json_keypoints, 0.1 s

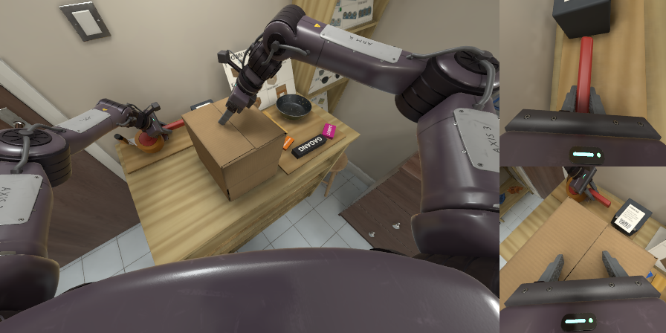R 590 25 1064, 17 54 -82, 95 -30 0, 74. L 761 325 857, 50 -31 -81, -84 -42 -36, 22. Base. Head -6 56. Camera 126 -6 1426, 55 -6 -83, -10 -99 0
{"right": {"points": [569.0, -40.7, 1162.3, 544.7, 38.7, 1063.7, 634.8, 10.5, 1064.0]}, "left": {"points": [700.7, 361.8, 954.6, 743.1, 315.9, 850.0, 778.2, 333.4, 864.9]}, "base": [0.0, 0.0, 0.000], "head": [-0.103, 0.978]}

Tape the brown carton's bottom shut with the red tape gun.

{"right": {"points": [569.6, -40.4, 1155.4, 544.8, 37.9, 1055.9, 635.3, 9.6, 1056.3]}, "left": {"points": [701.4, 361.9, 974.8, 753.2, 320.7, 874.3, 769.9, 329.0, 881.5]}, "base": [-0.1, 0.0, 0.000], "head": [-0.105, 0.977]}
